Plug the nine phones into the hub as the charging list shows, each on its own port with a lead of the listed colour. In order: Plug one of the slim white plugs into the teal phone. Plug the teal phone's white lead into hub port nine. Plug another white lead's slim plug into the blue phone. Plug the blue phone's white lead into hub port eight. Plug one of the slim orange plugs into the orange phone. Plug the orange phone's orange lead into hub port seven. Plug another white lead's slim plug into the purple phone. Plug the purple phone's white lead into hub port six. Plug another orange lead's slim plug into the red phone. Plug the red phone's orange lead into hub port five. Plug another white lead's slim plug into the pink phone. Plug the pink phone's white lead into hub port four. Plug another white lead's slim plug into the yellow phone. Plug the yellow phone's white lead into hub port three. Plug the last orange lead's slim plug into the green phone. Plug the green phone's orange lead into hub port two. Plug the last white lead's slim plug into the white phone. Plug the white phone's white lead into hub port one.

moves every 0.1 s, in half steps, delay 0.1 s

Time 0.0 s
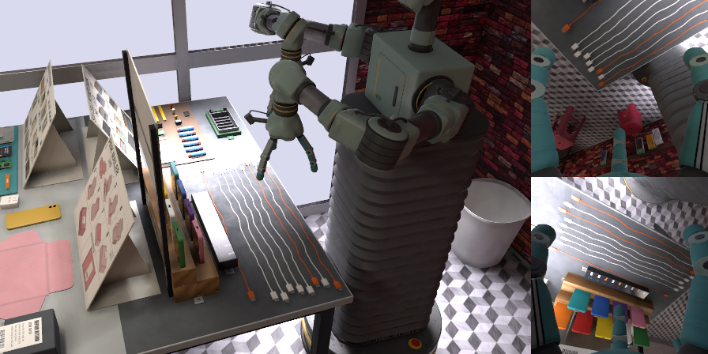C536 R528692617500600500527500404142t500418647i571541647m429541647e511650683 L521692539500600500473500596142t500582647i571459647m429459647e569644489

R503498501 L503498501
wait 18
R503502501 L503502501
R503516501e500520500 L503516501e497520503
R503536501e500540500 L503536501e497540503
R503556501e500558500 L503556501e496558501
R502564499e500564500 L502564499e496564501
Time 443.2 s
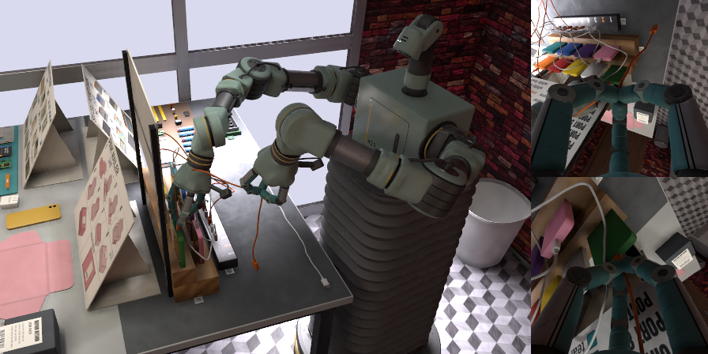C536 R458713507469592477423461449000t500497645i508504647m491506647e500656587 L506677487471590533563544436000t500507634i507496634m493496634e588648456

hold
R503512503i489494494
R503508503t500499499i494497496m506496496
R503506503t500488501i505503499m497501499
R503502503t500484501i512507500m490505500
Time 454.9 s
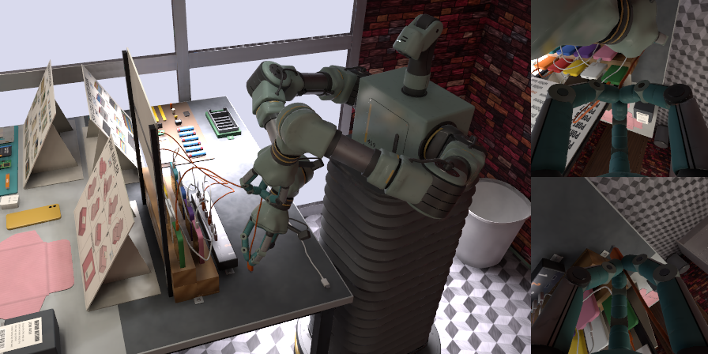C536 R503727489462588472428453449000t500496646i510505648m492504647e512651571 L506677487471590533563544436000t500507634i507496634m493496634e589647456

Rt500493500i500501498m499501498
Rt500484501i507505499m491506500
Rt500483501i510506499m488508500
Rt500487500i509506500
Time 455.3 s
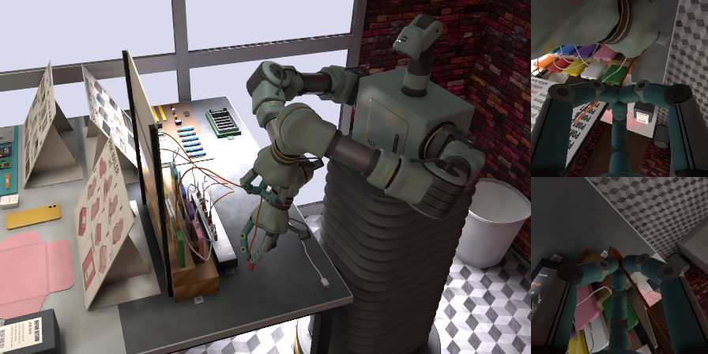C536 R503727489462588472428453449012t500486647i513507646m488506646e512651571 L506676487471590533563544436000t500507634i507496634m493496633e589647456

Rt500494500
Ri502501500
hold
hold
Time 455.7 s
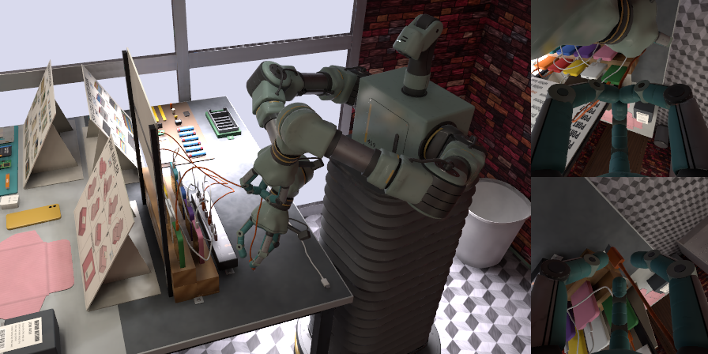C536 R503727489462588472428453449030t500477647i520511646m480511647e512651571 L506676487471590533563544436000t500507634i507496634m493496634e589647456

hold
hold
hold
hold
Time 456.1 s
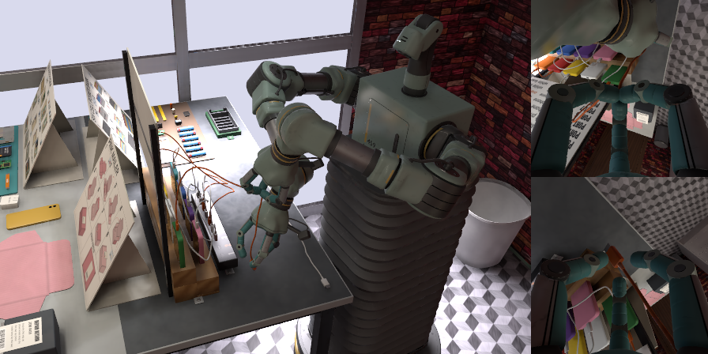C536 R503727489462588472428453449030t500477647i520511646m480511647e512651571 L506676487471590533563544436000t500507634i507496634m493496634e589647456

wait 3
R499496503
Rt500505500i497498500m504498500
R498496501i496498500
R499496503t500505500m504498500
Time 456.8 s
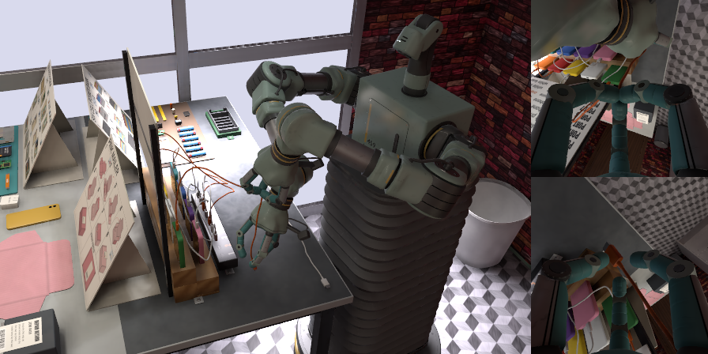C536 R502727488462588472428453449025t500480647i518510646m482510647e512651571 L506676487471590533563544436000t500507634i507496634m493496634e589647456

Rt500505500i496498500m505497500
Rt500505500i496498500
Rt500505500i496498500m505497500
Rt500505500i496498500m505497500
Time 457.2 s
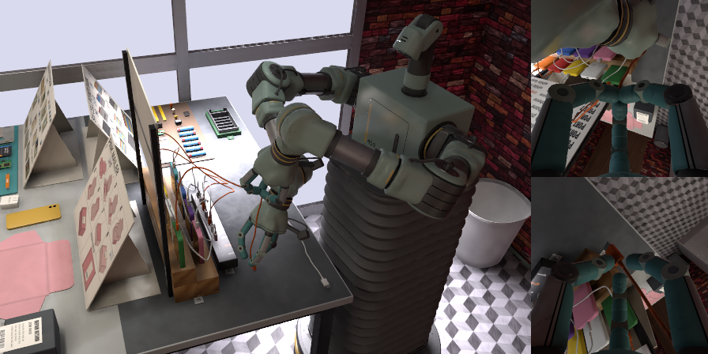C536 R502727488462588472428453449015t500485647i514508646m486508647e512651571 L506676487471590533563544436000t500507634i507496634m493496633e589647456

Rt500505500i496498500m505497500
Rt500505500i496498500m505497500
Rt500505500i496497500m505497500
Rt500505500i496497500m505497500
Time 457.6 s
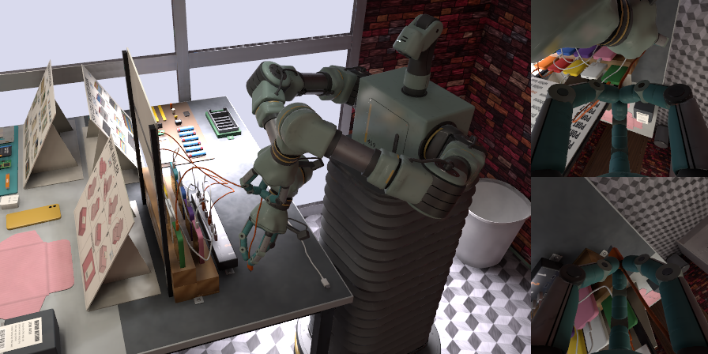C536 R502727488462588472428453449005t500491647i511506647m491505647e512651571 L506676487471590533563544436000t500507634i507496634m493496634e589647456

Rt500504498i495497498m505497497
Rt500506497i492496496m509495495
Rt500506497i491496495
hold
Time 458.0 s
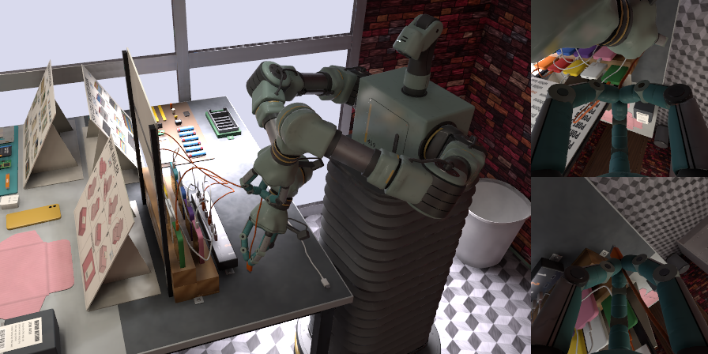C536 R502727488462588472428453449001t500495646i510505648m492504648e512651571 L506677487471590533563544436000t500507634i507496634m493496634e589647456

hold
R501496502496500499500t500507496i488494493m512494493 L499500509
R503496501491500497500t500508496i487494493m513493493 L496504516
R503494501481500493500 L492514530
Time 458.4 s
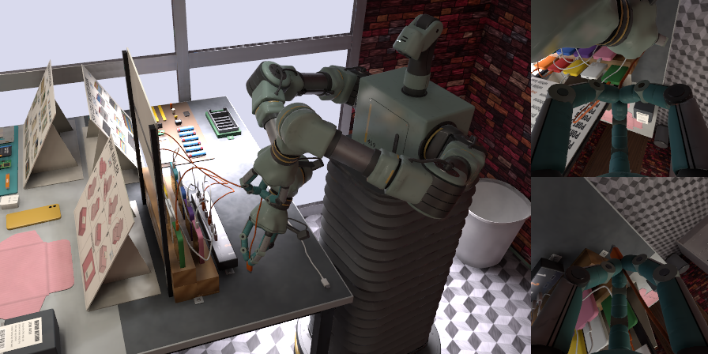C536 R502727488463588471427453450000t500495646i510505648m493504647e512651571 L506677487471590533563544436000t500507634i507496634m493496633e588648456

R501494502472500490500i487494493 L488522541
R501492502460500485500 L484526551
R501490502451500484500 L485528553t500494496
R503488501446500481500 L488524543t500502500i500500499m500500499
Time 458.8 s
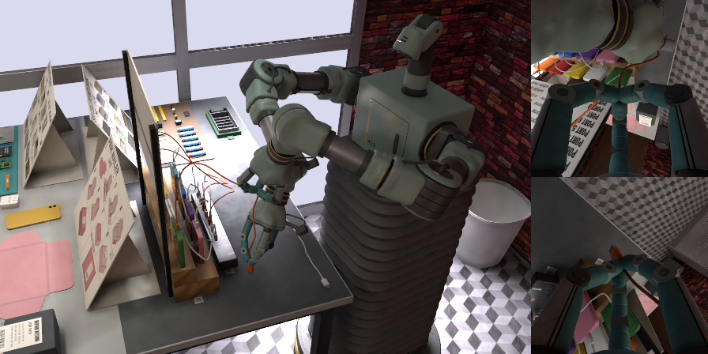C536 R502727487467584458425450458000t500496646i510505648m493504648e507653576 L504680493471590533563544436000t500507634i507496634m493496633e586649457

R504488499444500480500 L493518531t500516505i515491505m485491505
R506490498448498480500 L495508518t500531508i525485507m474485507
R506492498455498484500 L499502511t500524506i525485507m475485507
R504492501465498488500 Lt500516501
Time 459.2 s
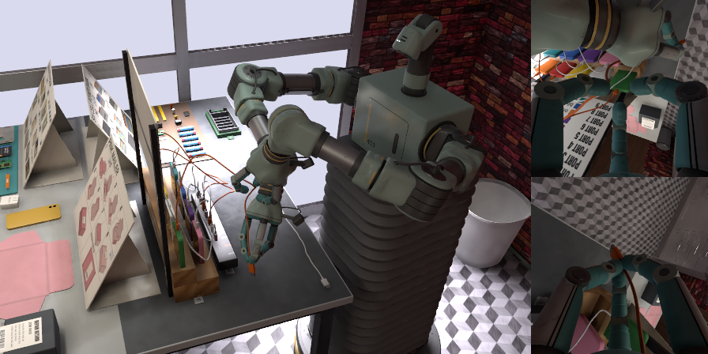C536 R503725486476570433419448474000t500496646i510505648m493504648e497664590 L502683497471590533563544436047t500532641i527485640m473485640e584651458

R503494501477500493500 Lt500506500i507496501
R501496502486500496500 Lt500503500
R503498503 Lt500501500
R500500508497502499500 L504492501498500501500t500501500
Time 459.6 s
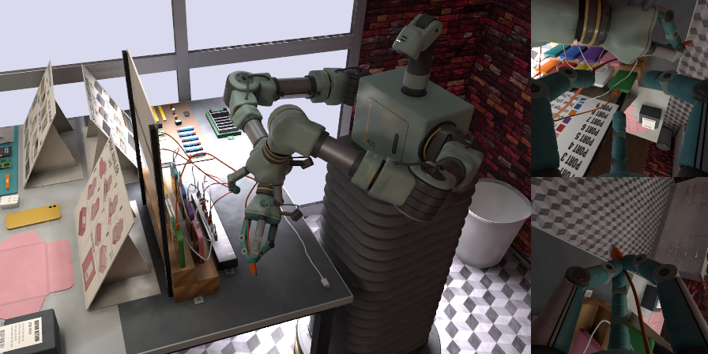C536 R503724486479564426417448479000t500496646i510505648m493504648e494670595 L502683498471590533563544436061t500538641i534481641m467481641e584651458

R499502517502504499500e499494504 L508484498496502501500
R495504533508506498500 L510472493492506502500
R493508550513510496500 L514464490489508505500
R489512573519516492500 L515456487485510507500
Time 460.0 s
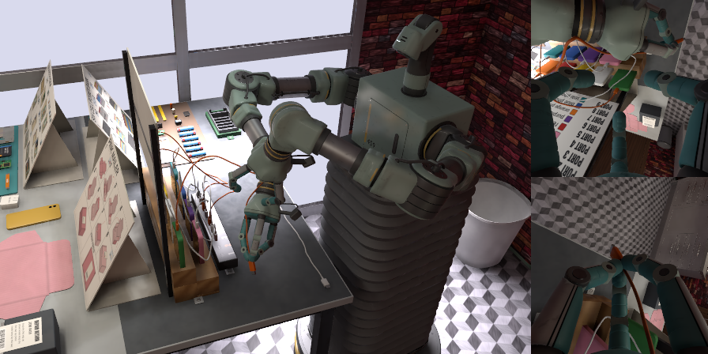C536 R502725489478566428416450480000t500496646i510505648m493504648e494668596 L503680496470590531561543433061t500538641i534481641m467481641e585649458

R483518589524520490500 L517454486485510507500
R480522605528522489500 L519452486485510507500
R478522611530524489500 L516452485485510507500
R475526616532526488500e499456544 L518450484483510505500
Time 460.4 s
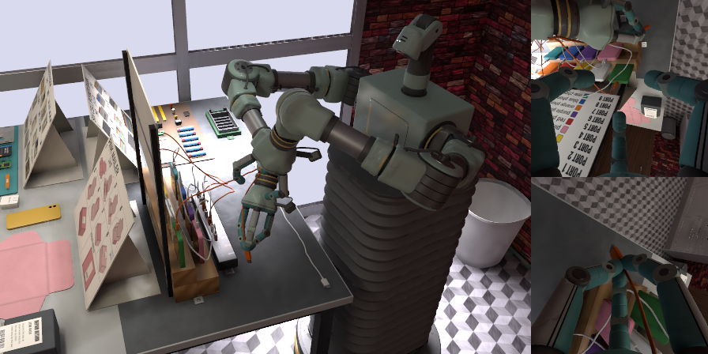C536 R499729502474575439412456483000t500496646i510505648m493504648e493664601 L505674494469591526556540428061t500538641i534481641m467481641e587645459

R473528615534526487500 L516452485483510505500
R465534609537524493500 L519450486485510505500
R454540602544518499500 L519452486485510507500
R444546590549512508500 L518452484485512507500
